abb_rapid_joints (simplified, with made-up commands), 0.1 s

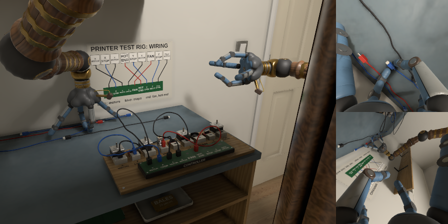R joints 97 49 -105 103 138 -59 -93, 583 -254 253, 33 94 0, 0 0 100, 23, tips 0 -21 179, 146 0 157, 0 22 179, -143 0 160. L joints 32 59 -80 59 58 -82 40, 810 252 6, 0 1 -100, -97 -22 0, 21, tips 0 20 179, 144 0 159, 0 -20 179, -146 0 157. Torso joints 485. Base. Camera -176 386 451, 82 -44 -37, -47 -88 1
T_ROB_R: MoveAbsJ [97.5,49.3,-104.7,103.2,138.4,-58.6,-92.5], v10, fine, tool0;
T_ROB_R: g_MoveTo 23.4;
T_ROB_R: Set_thumb [0.0,-21.4,178.7];
T_ROB_R: Set_index [145.7,0.0,157.4];
T_ROB_R: Set_middle [0.2,21.6,179.1];
T_ROB_R: Set_ring [-143.5,0.0,159.9];
T_ROB_L: MoveAbsJ [31.5,58.6,-80.5,59.3,57.9,-81.6,40.4], v10, fine, tool0;
T_ROB_L: g_MoveTo 20.6;
T_ROB_L: Set_thumb [0.0,20.3,178.8];
T_ROB_L: Set_index [144.3,0.1,159.2];
T_ROB_L: Set_middle [-0.3,-19.9,178.5];
T_ROB_L: Set_ring [-146.0,0.0,157.4];
Set_torso [484.7];
Set_base [0.0,0.0,0.0];

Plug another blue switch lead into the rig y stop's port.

T_ROB_R: g_MoveTo 23.2;
T_ROB_R: Set_thumb [0.0,-21.3,178.7];
T_ROB_R: Set_index [145.8,0.0,157.4];
T_ROB_R: Set_middle [0.2,22.2,178.6];
T_ROB_R: Set_ring [-146.8,0.0,156.6];
T_ROB_L: MoveAbsJ [31.5,58.6,-80.5,59.3,57.9,-81.5,40.5], v10, fine, tool0;
T_ROB_L: g_MoveTo 11.6;
T_ROB_L: Set_thumb [0.0,15.4,178.8];
T_ROB_L: Set_index [146.6,0.1,157.5];
T_ROB_L: Set_middle [-0.3,-15.9,178.5];
T_ROB_L: Set_ring [-146.3,-0.1,157.1];
Set_base [0.1,-0.1,0.0];
